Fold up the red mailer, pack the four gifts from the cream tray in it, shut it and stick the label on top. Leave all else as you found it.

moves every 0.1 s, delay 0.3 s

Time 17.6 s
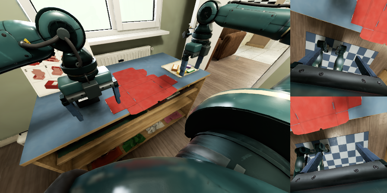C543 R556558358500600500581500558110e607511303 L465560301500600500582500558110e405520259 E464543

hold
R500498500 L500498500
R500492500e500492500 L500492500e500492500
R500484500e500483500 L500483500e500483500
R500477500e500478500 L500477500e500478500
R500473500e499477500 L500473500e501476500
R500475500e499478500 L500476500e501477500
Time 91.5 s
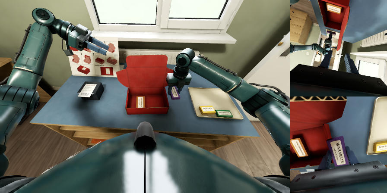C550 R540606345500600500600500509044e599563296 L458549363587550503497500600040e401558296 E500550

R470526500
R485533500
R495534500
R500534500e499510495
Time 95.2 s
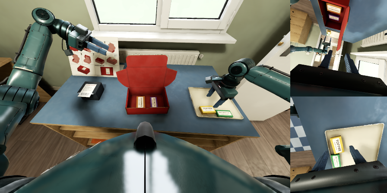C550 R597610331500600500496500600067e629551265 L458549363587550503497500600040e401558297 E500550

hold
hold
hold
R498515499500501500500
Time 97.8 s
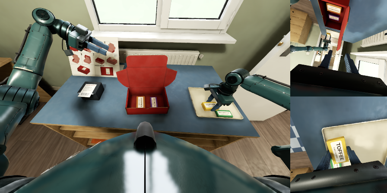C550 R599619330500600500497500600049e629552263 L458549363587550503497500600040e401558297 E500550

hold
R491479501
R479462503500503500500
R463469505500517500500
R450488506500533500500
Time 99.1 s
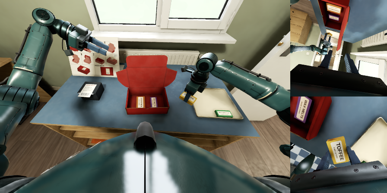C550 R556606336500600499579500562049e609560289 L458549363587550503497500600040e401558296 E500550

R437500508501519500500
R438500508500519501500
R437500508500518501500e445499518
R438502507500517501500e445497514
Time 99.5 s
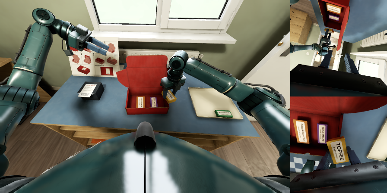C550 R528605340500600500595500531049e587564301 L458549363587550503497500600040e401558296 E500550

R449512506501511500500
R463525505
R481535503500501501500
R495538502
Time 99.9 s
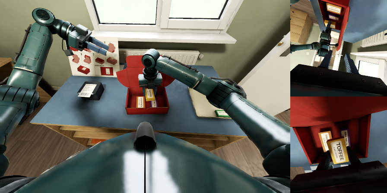C550 R505606343500600499600500508049e569564307 L458549363587550503497500600040e401558296 E500550

R501529501
R501516500501500500500
R500506500
hold
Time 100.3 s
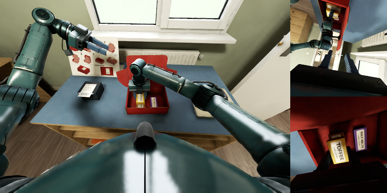C550 R494619344500600499600500503049e558568306 L458549363587550503497500600040e401558297 E500550

hold
hold
R501500500500500500515
hold
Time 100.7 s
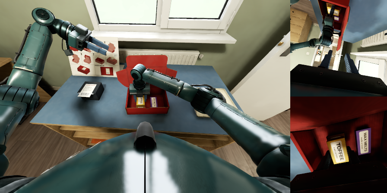C550 R494623344500600500600500503049e558570305 L458549363587550503497500600040e401558296 E500550

hold
hold
R503488499500500500540
R508467499500500500540
R524462497500500500536e525486505
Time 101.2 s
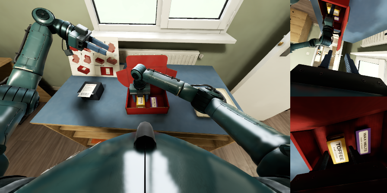C550 R495623344500600500600500503064e558570305 L458549363587550503497500600040e401558297 E500550

R547476493e546493498
R563489491500501500500
R568494489
R567493489499501500500
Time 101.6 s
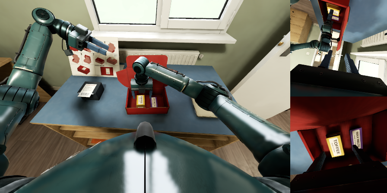C550 R499612343500600500600500503091e564567306 L458549363587550503497500600040e401558297 E500550

R567493489
R567494490499501499500
R567495490e551487468
R568496490
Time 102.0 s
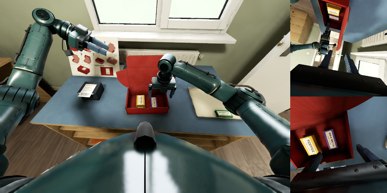C550 R531607338499600500600501502109e596566296 L458549363587550503497500600040e401558296 E500550

R568499489500502500500
R567501489
R566501489499502499500
R566502490499502499500
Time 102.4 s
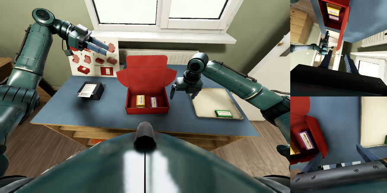C550 R560605334500600500600500501109e617561280 L458549363587550503497500600040e401558296 E500550

R567502490500502500500
R563503490500502500500
R558505491
R552509492
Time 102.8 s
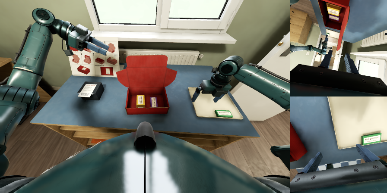C550 R586606330500600500600500498109e627555267 L458549363587550503497500600040e401558296 E500550

R545512493500501500500
R531510495
R515505498
R505502500
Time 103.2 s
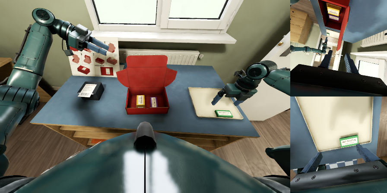C550 R614609325500600500600500496109e633547252 L458549363587550503497500600040e401558296 E500550

hold
hold
R500500500
hold
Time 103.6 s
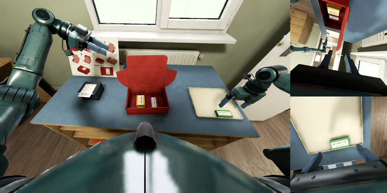C550 R621611324500600500600500495109e634546251 L458549363587550503497500600040e401558296 E500550

hold
R502519499500501500500
R503537499
R502542499
R501537500
R500524500
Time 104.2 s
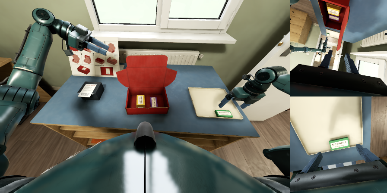C550 R621614324500600500600500495109e634547251 L458549363587550503497500600040e401558297 E500550

R500514500e499502503
hold
R500501500500501500500
hold
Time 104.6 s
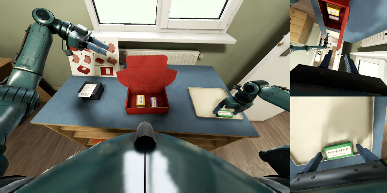C550 R621629324500600500600500495109e632552253 L458549363587550503497500600040e401558296 E500550

R500500500500500500469
hold
hold
hold
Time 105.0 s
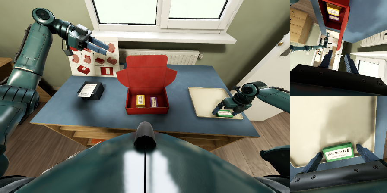C550 R622631324500600500600500494109e632552253 L458549363587550503497500600040e401558297 E500550

hold
hold
R500489500
R500471499
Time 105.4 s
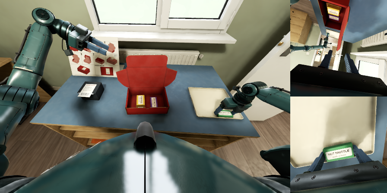C550 R622631324500600500600500494084e632552253 L458549363587550503497500600040e401558297 E500550

R500468500500500500490
R500482500
hold
hold
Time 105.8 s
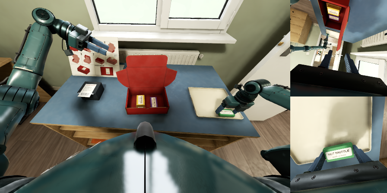C550 R622625323500600500600500494084e633550252 L458549363587550503497500600040e401558296 E500550

hold
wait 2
R490476502
R478455504500497500500
R461463507500484499500
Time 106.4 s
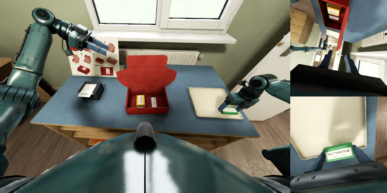C550 R622621324500600500600500494084e633548252 L458549363587550503497500600040e401558297 E500550

R445486510500470500500
R438497513499464500500
R437497513500463500500e483516536
R437497512500463500500
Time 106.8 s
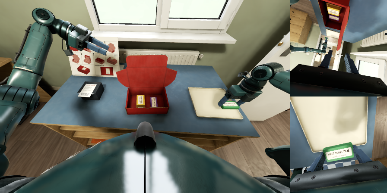C550 R612608326500600500600500504084e633547254 L458549363587550503497500600040e401558297 E500550

R436497512500463500500
R436497512500463500500
R437497513500463500500
R438498512500466501500
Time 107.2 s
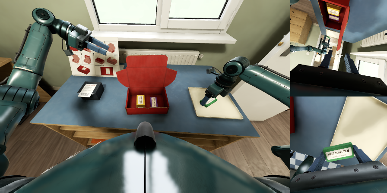C550 R581606332500600500578500562084e623557273 L458549363587550503497500600040e401558297 E500550

R438499512500470501500
R440501512500476500500
R441503512501480500500
R441503511501482500500
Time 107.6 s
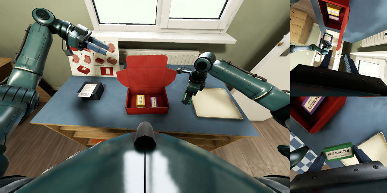C550 R554605337500600500535501594084e607561290 L458549363587550503497500600040e401558296 E500550

R444505511500483500500
R454515509500489501500e463501515
R468527506501495501500
R484538503
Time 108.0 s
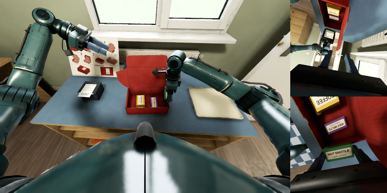C550 R531606342500600500508500600084e592563300 L458549363587550503497500600040e401558296 E500550

R495543501
R501532501
R501517500
R500507500
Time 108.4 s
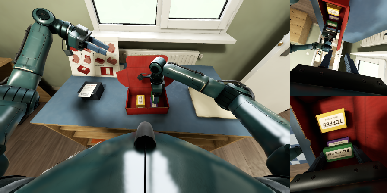C550 R516617345500600500496500600084e578566304 L458549363587550503497500600040e401558296 E500550

hold
R501500500
hold
R500500500500500500515
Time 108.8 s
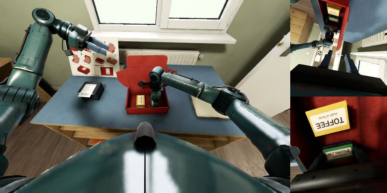C550 R516627345500600500497500600084e578570302 L458549363587550503497500600040e401558296 E500550

R500500500
hold
hold
R500495500
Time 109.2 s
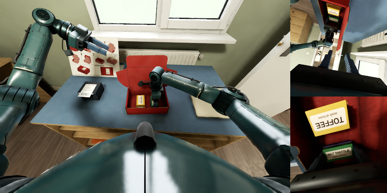C550 R516627345500600500497500600091e578570302 L458549363587550503497500600040e401558296 E500550

R500472500
R503449500500500500460
R520454499499500503460
R537472498499500506460 L504502500
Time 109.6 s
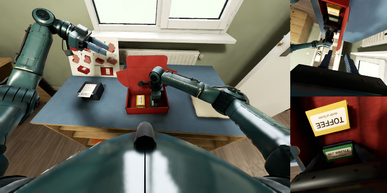C550 R516626345500600500497500600099e578569302 L458549363587550503497500600040e401558296 E500550

R545481498499500507460 L524513501
R546481497499500508461 L541524501
R546481497500500508500 L533519501
R544481499500500508500e537489478 L513507500
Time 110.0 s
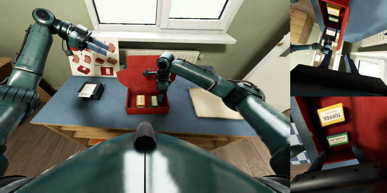C550 R524609344495600500497500600079e588563302 L458550363587550503497500600040e401559296 E500550

R538478509499499508500 L503501500
R532475520499499509500
R525474528499500509500 L500501501
R519475533499500508500
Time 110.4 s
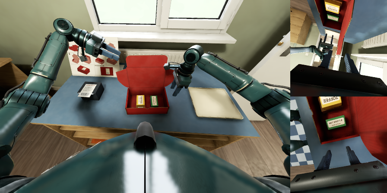C550 R544600343483599500497500600043e605560292 L470556364587550503497500600040e405563297 E500550

R509481538
R502488540500500501500
R498494527
R499498511
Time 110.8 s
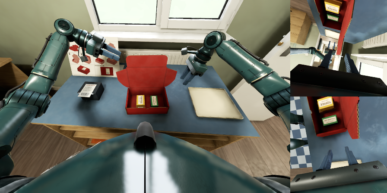C550 R556589355470595498496500600040e607555293 L471557364587550503497500600040e406563298 E500550

R500500503
hold
hold
hold
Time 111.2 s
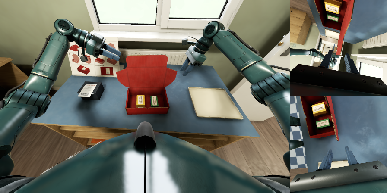C550 R556585367469595498496501600040e599551300 L471557364587550503497500600040e406563297 E500550

hold
R488501500500500500490 L513508502499500500490
R476502501 L526516504
R470503501 L532519506
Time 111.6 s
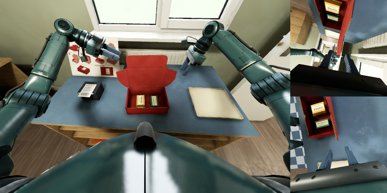C550 R556585367469595499496500600040e599551300 L471557364587550503497500600040e406563297 E500550

R473503500499501500500 L529517505500499500500
R484502500 L518510503
R495501500 L506503501
hold
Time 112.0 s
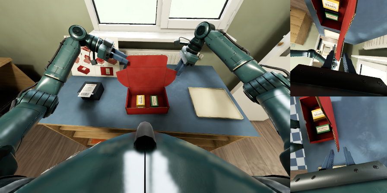C550 R545586367469595498497501600030e593552303 L483564366587550503497501600030e412567299 E500550

R500499500500500500470 L500500500500500500470
hold
hold
hold
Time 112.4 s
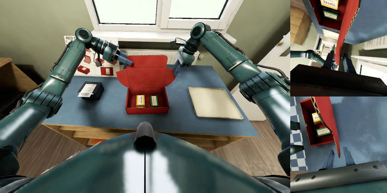C550 R544586367469595498497501600029e593552303 L484565366587550503496501600026e413567300 E500550

hold
hold
L500500500
hold
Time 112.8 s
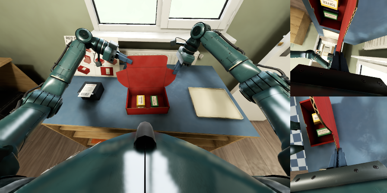C550 R544586367469595498497501600003e593552303 L484565366587550503496501600003e413567300 E500550

hold
L500501495518500501500
L500503489537500501500
L500505487543500502500e474527466
L501508488544500502500e478527464
L501510490544501501500
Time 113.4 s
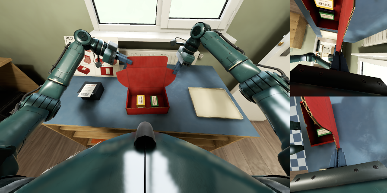C550 R544586367469595498497501600002e592552303 L484565365586549512496482598002e411569298 E500550

L501512491543501501500
L501513493543501501500
L501514495542500502500
L501513497538500502500
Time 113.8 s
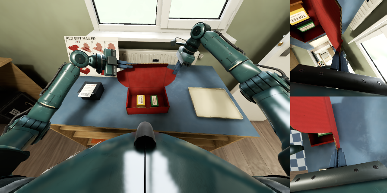C550 R544586367469595499497501600002e593552303 L485567360585533541497425566002e402581283 E500550

L501513499535500501500
L501512500533500501500e537532477
L501511502533500501500e557535480
L501511503533500501500e566529487
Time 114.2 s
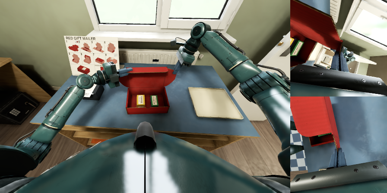C550 R544586367469595499497501600002e593552303 L484573357585502553499400505002e405596265 E500550

L501512505536499501500e568519497
L501512506538499501528e555508507
L500506502515499500500e520502503
L498498497482499499527e472499491
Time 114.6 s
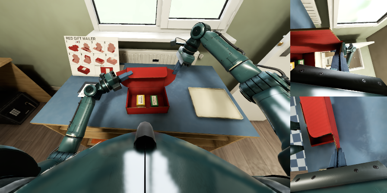C550 R544586367469595499497501600002e593552303 L484577358585481548501408461003e424607260 E500550

L493492491465499499500e437491488
R500500500500500500500 L487491487462499498500e430481492
L483489487463500498505e438475498
L479485487464500498500e446470503
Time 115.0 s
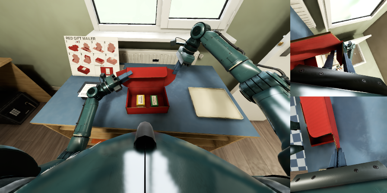C550 R544586367469595498497501600002e593552303 L484577358585479548502409458031e431608260 E500550

L475482488465500498500
L476485490473504502500
L479489494485511508500
L483496499499519514500
